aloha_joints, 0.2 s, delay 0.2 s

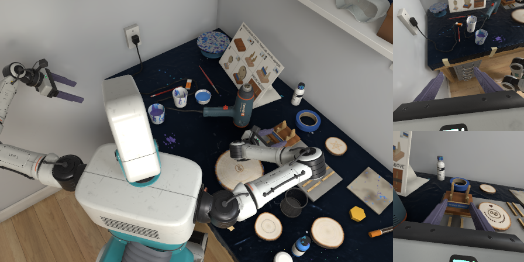R joints 98 51 -131 119 -162 92 128, 538 -397 53, 69 -59 -42, -65 -76 0, 69. L joints 91 91 -80 85 -58 76 126, 470 478 182, 45 -48 -75, -73 -68 0, 96. Torso joints 251. Base. Camera -317 -255 1197, 57 15 -81, 25 -97 0
[1.588, 1.592, -1.393, 1.492, -1.018, 1.321, 2.205, 0.75, 1.703, 0.888, -2.290, 2.071, -2.831, 1.610, 2.236, 0.54, 0.251, 0.000, 0.000, 0.000]

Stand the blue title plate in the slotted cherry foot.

[1.588, 1.592, -1.393, 1.491, -1.018, 1.321, 2.205, 0.75, 1.690, 0.883, -2.291, 2.063, -2.841, 1.610, 2.246, 0.85, 0.251, 0.000, 0.000, 0.000]
